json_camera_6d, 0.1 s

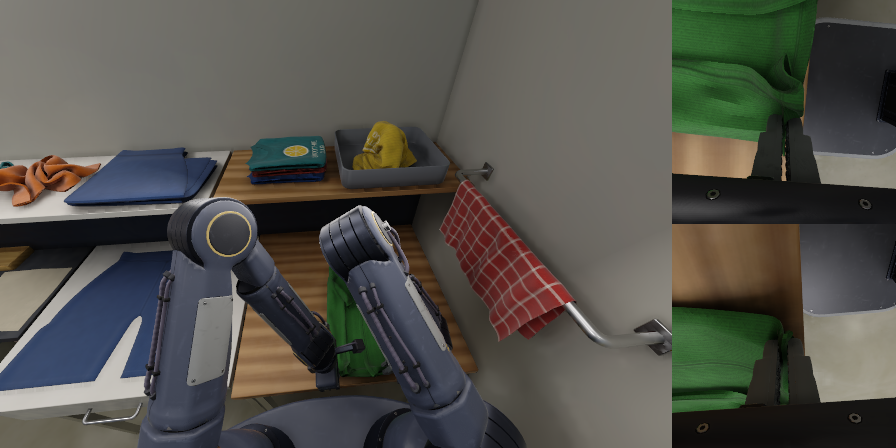R 140 396 664, -31 71 64, 8 69 -72, 6. L -2 403 655, 21 70 68, 8 68 -72, 3. Base. Head -5 43. Camera 1553, 0 -72 -69
{"right": {"position": [0.140, 0.396, 0.664], "rotation": [0.948, 0.172, 0.269, 0.080, 0.687, -0.722], "gripper": 0.006}, "left": {"position": [-0.002, 0.403, 0.655], "rotation": [0.975, -0.205, -0.086, 0.080, 0.685, -0.724], "gripper": 0.003}, "base": [0.000, 0.000, 0.000], "head": [-0.082, 0.758]}

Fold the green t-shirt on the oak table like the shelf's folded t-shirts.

{"right": {"position": [0.140, 0.396, 0.665], "rotation": [0.948, 0.171, 0.269, 0.081, 0.688, -0.722], "gripper": 0.007}, "left": {"position": [-0.003, 0.403, 0.656], "rotation": [0.975, -0.205, -0.086, 0.080, 0.685, -0.724], "gripper": 0.001}, "base": [-0.002, 0.000, 0.000], "head": [-0.080, 0.759]}
